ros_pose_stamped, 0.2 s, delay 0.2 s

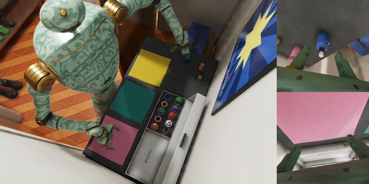R 379 -219 92, 44 18 -88, -38 92 -1, 110. L 349 560 91, 24 25 -94, -72 70 0, 60. Base. Camera 635 -207 1299, -27 24 -93, 75 66 -5
right_pose: {position: {x: 0.3792, y: -0.2186, z: 0.0921}, orientation: {x: -0.190, y: 0.951, z: 0.045, w: 0.240}}
right_gripper: {position: 0.1100}
left_pose: {position: {x: 0.3495, y: 0.5602, z: 0.0911}, orientation: {x: -0.383, y: 0.906, z: 0.071, w: 0.165}}
left_gripper: {position: 0.0599}
base: {forward: 0.0000, left: 0.0000, turn_left: 0.000}

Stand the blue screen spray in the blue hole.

right_pose: {position: {x: 0.3793, y: -0.2185, z: 0.0920}, orientation: {x: -0.190, y: 0.951, z: 0.045, w: 0.240}}
left_pose: {position: {x: 0.3600, y: 0.5679, z: 0.0591}, orientation: {x: -0.384, y: 0.906, z: 0.066, w: 0.165}}
